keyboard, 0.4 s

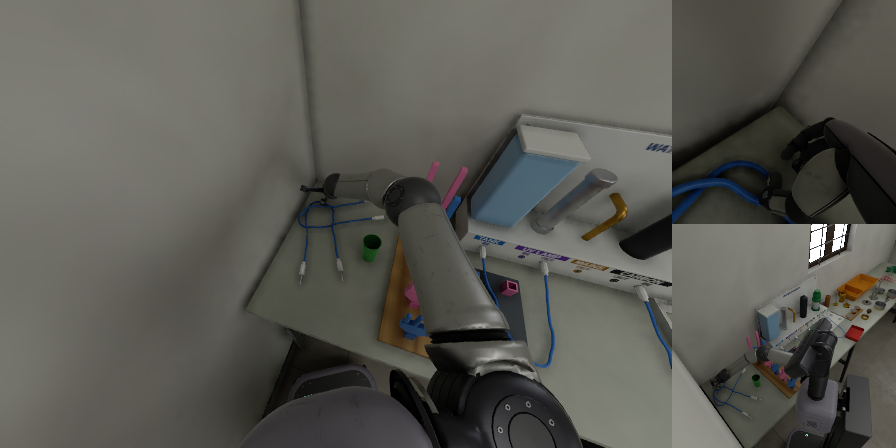R -49 605 571, -29 96 4, 14 0 99, 9, tips 15 24 91, 15 55 91, 5 37 63, -9 34 56. Base. Head -11 53. Camera 623, 0 80 60, 100 0 0

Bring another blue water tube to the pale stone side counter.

> a5 f15 w1
